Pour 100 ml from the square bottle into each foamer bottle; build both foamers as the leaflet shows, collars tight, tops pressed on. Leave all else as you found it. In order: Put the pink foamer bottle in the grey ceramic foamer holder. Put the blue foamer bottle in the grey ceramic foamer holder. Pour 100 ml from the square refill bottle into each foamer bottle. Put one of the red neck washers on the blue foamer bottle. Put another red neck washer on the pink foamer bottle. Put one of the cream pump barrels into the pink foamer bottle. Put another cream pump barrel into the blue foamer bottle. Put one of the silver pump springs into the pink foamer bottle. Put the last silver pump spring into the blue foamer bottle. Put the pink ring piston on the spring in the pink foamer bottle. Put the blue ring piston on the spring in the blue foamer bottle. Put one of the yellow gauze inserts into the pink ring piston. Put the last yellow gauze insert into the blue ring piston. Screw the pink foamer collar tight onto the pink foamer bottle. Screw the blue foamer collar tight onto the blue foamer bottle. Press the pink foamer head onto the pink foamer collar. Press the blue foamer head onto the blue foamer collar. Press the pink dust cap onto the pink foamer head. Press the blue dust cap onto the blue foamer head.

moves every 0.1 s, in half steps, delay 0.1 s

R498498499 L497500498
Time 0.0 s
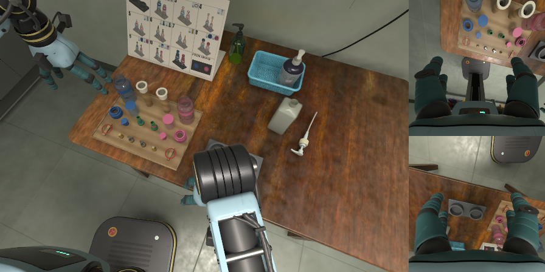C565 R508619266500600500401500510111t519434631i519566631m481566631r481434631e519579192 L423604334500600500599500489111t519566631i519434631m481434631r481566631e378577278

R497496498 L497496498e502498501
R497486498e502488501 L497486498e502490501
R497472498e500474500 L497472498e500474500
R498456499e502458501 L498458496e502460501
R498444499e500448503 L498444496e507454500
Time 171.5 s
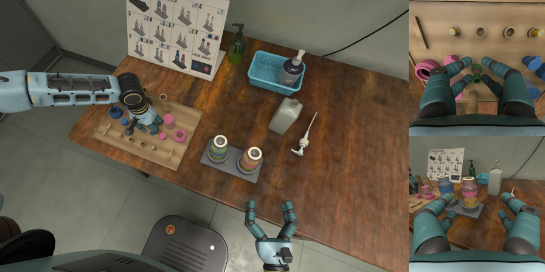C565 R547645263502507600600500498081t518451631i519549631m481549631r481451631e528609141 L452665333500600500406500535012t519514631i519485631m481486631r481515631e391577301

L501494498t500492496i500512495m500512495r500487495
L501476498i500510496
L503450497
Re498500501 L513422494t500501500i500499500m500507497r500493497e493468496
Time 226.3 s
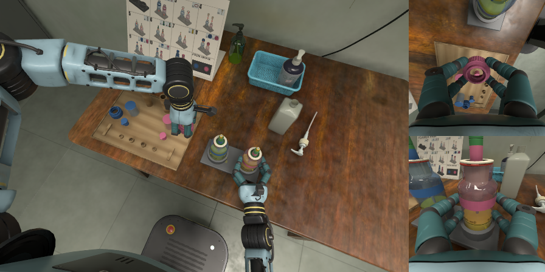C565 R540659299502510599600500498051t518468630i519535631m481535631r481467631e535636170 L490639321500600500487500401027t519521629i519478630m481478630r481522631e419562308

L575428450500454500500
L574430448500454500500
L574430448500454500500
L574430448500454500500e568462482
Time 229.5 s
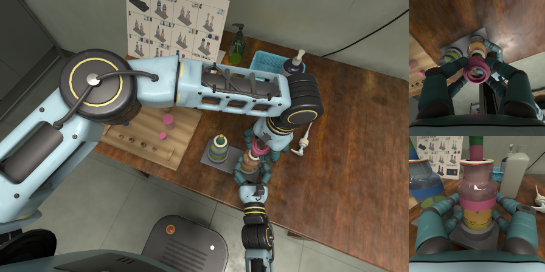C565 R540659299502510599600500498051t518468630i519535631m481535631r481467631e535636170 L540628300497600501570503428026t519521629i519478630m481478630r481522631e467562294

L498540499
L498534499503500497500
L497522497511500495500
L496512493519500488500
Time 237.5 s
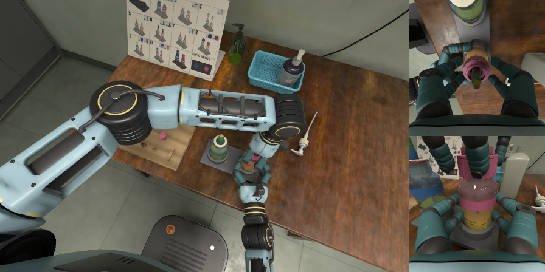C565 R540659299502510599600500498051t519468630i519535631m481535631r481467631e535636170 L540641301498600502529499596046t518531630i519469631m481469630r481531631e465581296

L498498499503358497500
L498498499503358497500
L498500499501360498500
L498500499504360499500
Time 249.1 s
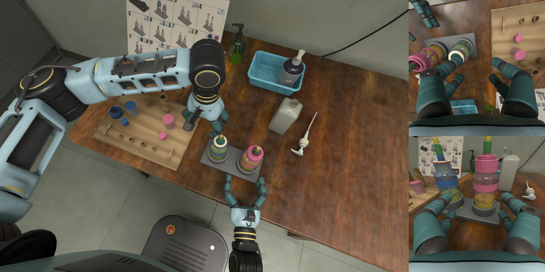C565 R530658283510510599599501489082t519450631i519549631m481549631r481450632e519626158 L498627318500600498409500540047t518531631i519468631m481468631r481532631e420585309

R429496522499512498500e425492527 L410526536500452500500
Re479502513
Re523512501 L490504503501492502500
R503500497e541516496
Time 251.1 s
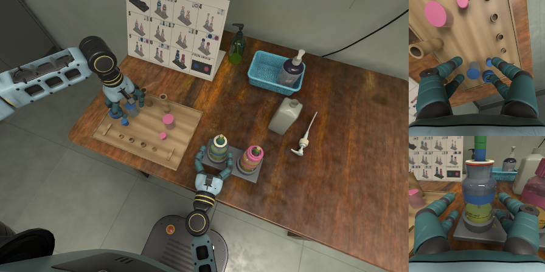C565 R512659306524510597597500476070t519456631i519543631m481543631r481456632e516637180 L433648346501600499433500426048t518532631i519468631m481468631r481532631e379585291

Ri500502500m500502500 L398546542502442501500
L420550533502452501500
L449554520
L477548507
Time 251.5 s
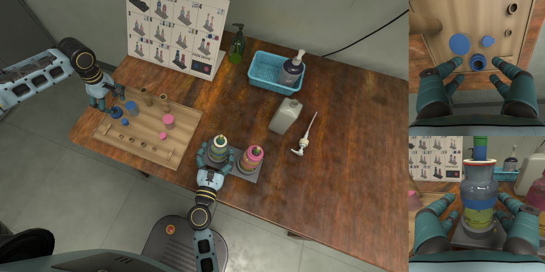C565 R513659308524510597597500476073t519455631i519544631m481544631r481455632e516637182 L416656353501600500461500408049t518533631i519468631m481468631r481533631e377586288

L494530500
hold
hold
hold
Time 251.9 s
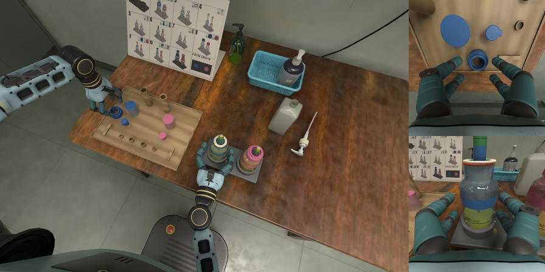C565 R513659308524510597597500476073t519455631i519545631m481545631r481455632e516637182 L414661353500600500464500407049t518533631i519468631m481468631r481533631e377588288

hold
L502498499
hold
hold
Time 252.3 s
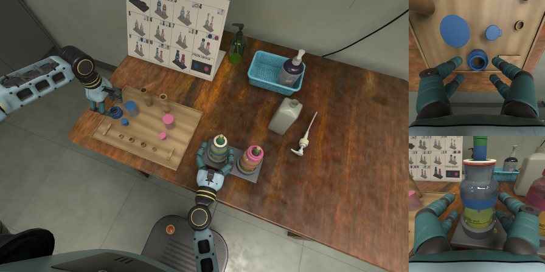C565 R513659308524510597597500476073t519455631i519545631m481545631r481455632e516637182 L414661353500600500464501407049t518533631i519468631m481468631r481533631e377588289

L501498498
hold
L501498498500498500500
hold
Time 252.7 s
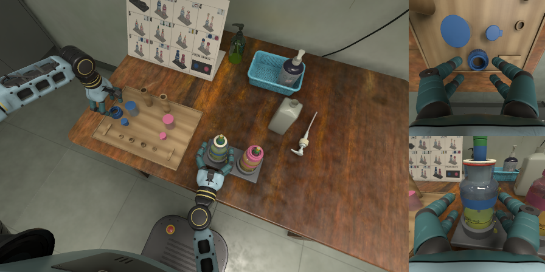C565 R513659308524510597597500476073t519455631i519545631m481545631r481455632e516637182 L414661353500600500464501407049t518533631i519468631m481468631r481533631e377588289

hold
hold
hold
hold
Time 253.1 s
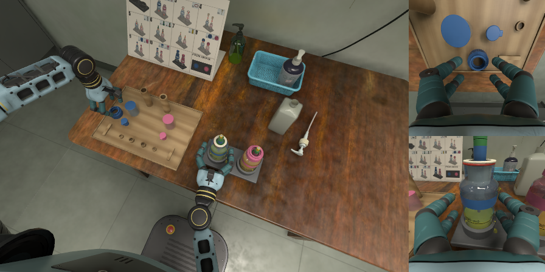C565 R513659308524510597597500476073t519455631i519545631m481545631r481455632e516637182 L414661354500600500464500407049t518533631i519468631m481468631r481533631e377588289

R502498499 L503498497
hold
hold
hold
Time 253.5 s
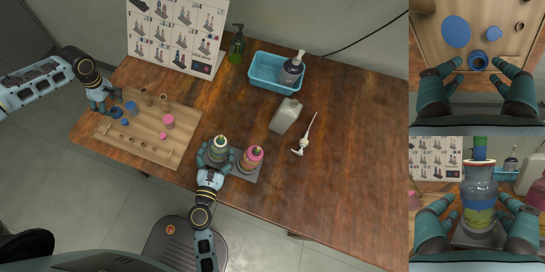C565 R513659309524510597597500476073t519455631i519545631m481545631r481455632e516637182 L414661353500600500464500407049t518533631i519468631m481468631r481533631e377588289

hold
hold
R501500498
hold
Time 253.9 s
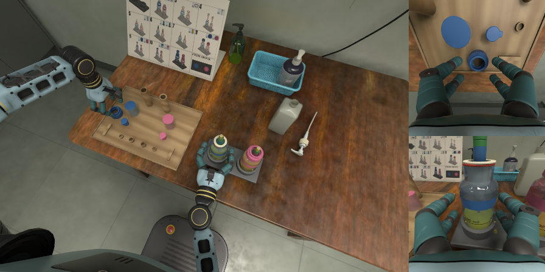C565 R513659309524510597597500476073t519455631i519545631m481545631r481455632e516637182 L414661353500600500464500407049t518533631i519468631m481468631r481533631e377588289

hold
Rt500512500i500489500m500489500r500510500 L501510496t500499500r500499500
L501524496i500501500m500501500
Rt500512500i500489500m500489500r500510500 L501536496t500496499i500507499m500506499r500493499
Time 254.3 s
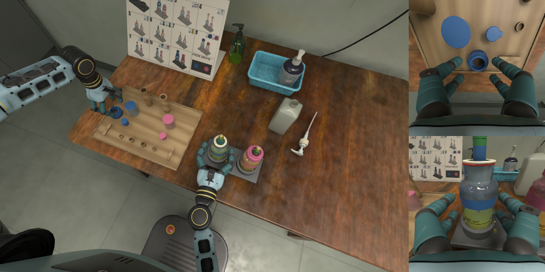C565 R513659309524510597597500476063t519461631i519540632m481540631r481459632e516637182 L414662353500600500464500407049t518533631i519468631m481468631r481533631e377588289

Rt500505500i500498500m500501500r500511499 L499540496t500499500i500501500m500501500r500499500
Rt500506499i500492499m500492499r500507499 L499540496
Rt500516497i500475495m500475495r500521495 L499536496501500502500r500502500
Rt500526492i500461487m500460487r500535488 L501524496
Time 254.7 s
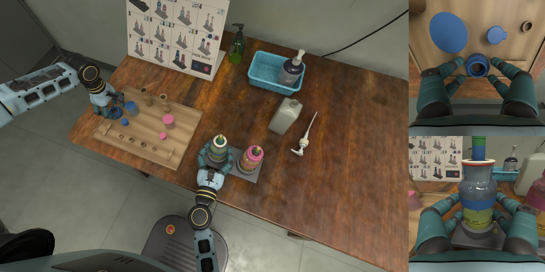C565 R513659309524510597597500476054t519467631i519537631m481537631r481466631e516637182 L414669353500600500464500407045t518531631i519470631m481469631r481531631e379591289

Rt500528491i500457484m500458485r500538485
Rt500528491m500458484r500538485
Lt500494500i500506500m500506500r500494500
Lt500488500i500512500m500512500r500488500
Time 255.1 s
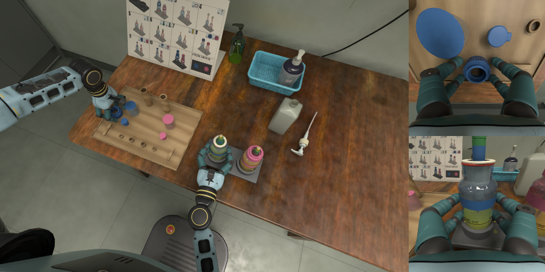C565 R513659309524510597597500476051t519468631i519536631m481536631r481468631e516637182 L414672353500600500464500407046t518531631i519469631m481469631r481531631e379591289

Lt500488500i500512500m500512500r500488500
Lt500497499i500506499m500505499r500495499
Lt500489496i500518493m500518494r500483494
Lt500480491i500532484m500531485r500469485
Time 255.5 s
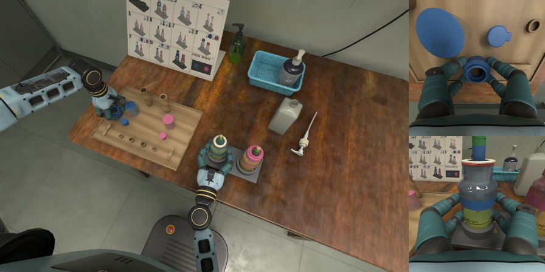C565 R513659309524510597597500476051t519468631i519536631m481536631r481468631e516637182 L414672353500600500464500407031t518524631i519476632m481476631r481524631e379591289

L501494498t500476489i500536480m500536481r500464481
L501474498t500477490i500535482m500534482r500465482
L503446497
L508416493
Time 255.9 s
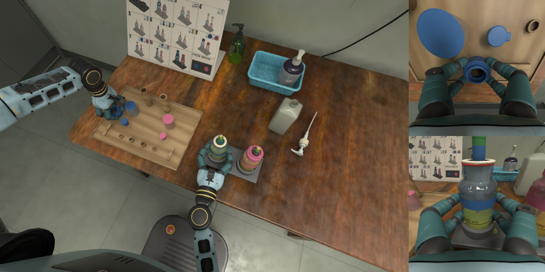C565 R513659309524510597597500476051t519468631i519536631m481536631r481468631e516637182 L414670353500600500464500407027t519521630i519478631m481478630r481522630e378590289

L523398487500496500500
L551402470500484500500
L580420455498470501500
L603440441498462501500
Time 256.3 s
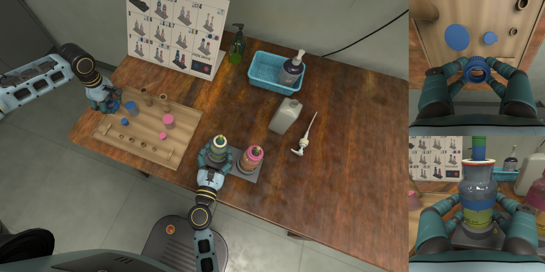C565 R513659309524510597597500476051t519468631i519536631m481536631r481468631e516637182 L419654350500600501469501405027t519521630i519478631m481478630r481522630e376586288

L614452436498458499500e521496521
L618456433499458498500
L618456433499458498500
L618458433498460501500
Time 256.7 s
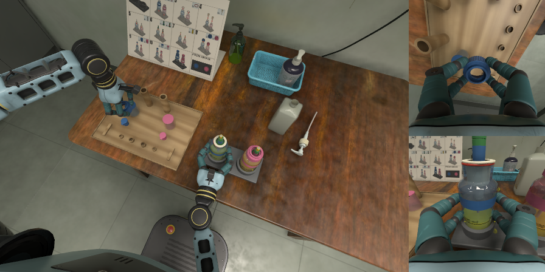C565 R513659309524510597597500476051t519468631i519536631m481536631r481468631e516637182 L438646340500600501493501400027t519521630i519478631m481478630r481522630e380586292

L618458433498460501500
L616458433498460501500
L616458433499460498500
L616458434499460498500e577504541
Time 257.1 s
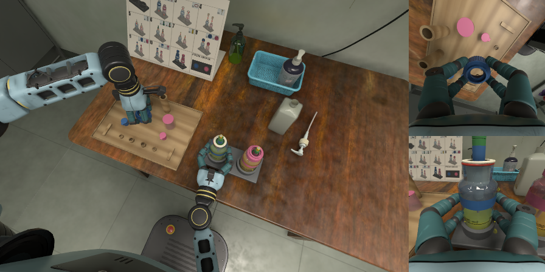C565 R513659309524510597597500476051t519468631i519536631m481536631r481468631e516637182 L457639329499600500517500401027t519521630i519478631m481478630r481522630e390588298

L616458435499460498500
L616458435500460500500
L616458433500458500500
L616458433500458500500e607494528
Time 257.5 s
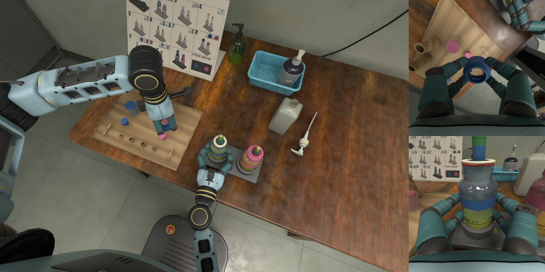C565 R513659309524510597597500476051t519468631i519536631m481536631r481468631e516637182 L477632319499600500539500408027t519521630i519478631m481478630r481522630e406588305

L616458433499460498500e608474524
L612458437499462498500e608466517
L605462439499464498500e599462510
L584482452500470500500t499479491i501535481m501534482r501466482e578466503
